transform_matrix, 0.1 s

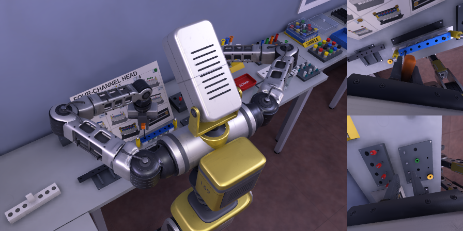R 407 -288 171, 0 0 -100, -100 -3 0, 27. L 349 69 193, 0 0 -100, -52 -85 0, 15. Base. Camera -383 428 1216, 54 -37 -76, -53 -84 3
right matrix: 0.033 -0.999 -0.003 0.407 -0.999 -0.033 0.002 -0.288 -0.002 0.003 -1.000 0.171; gripper: 0.027
left matrix: 0.853 -0.522 -0.004 0.349 -0.522 -0.853 -0.002 0.069 -0.002 0.003 -1.000 0.193; gripper: 0.015
base: 0.000 0.000 0.000

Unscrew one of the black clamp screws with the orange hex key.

right matrix: 0.033 -0.999 -0.003 0.407 -0.999 -0.033 0.002 -0.288 -0.002 0.003 -1.000 0.172
left matrix: 0.999 -0.039 -0.003 0.349 -0.039 -0.999 -0.002 0.070 -0.002 0.002 -1.000 0.192; gripper: 0.000
